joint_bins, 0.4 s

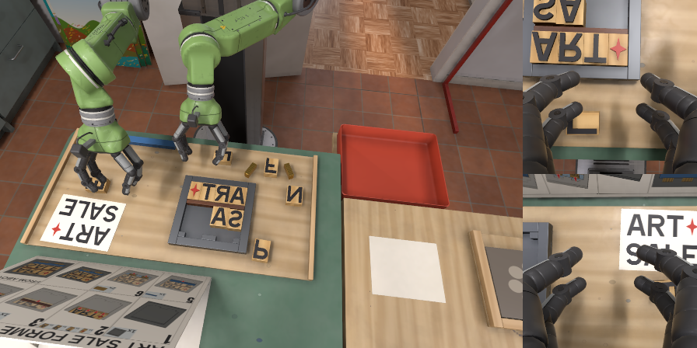R joints -10 -36 78 67 24 -94 126, 542 -133 132, 50 2 -87, 3 -100 0, 53, tips 18 -35 146, 18 35 147, -18 35 147, -18 -35 146. L joints -38 -62 88 70 6 -86 155, 418 35 94, 50 0 -86, 1 -100 0, 60, tips 18 38 147, 18 -38 146, -18 -38 147, -18 38 147. Torso joints 800. Base. Camera 802 214 751, -47 -3 -88, -12 99 3

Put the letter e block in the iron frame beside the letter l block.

126 125 129 130 127 127 130 108 128 128 128 128 128 128 128 128 128 128 128 128 128 124 128 132 128 129 128 121 128 128 128 128 128 128 128 128 128 128 128 128 128 122 134 128
